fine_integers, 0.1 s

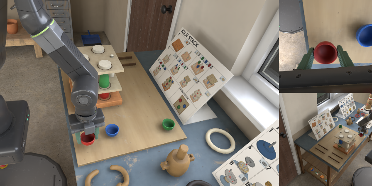R 403 -127 61, 0 0 -100, 99 17 0, 52. Base. Camera 386 -615 724, 27 70 -66, 96 -25 13
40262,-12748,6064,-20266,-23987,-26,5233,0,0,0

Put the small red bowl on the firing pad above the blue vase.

40199,-12779,10713,-20257,-23976,-16,4642,-5,-2,-1
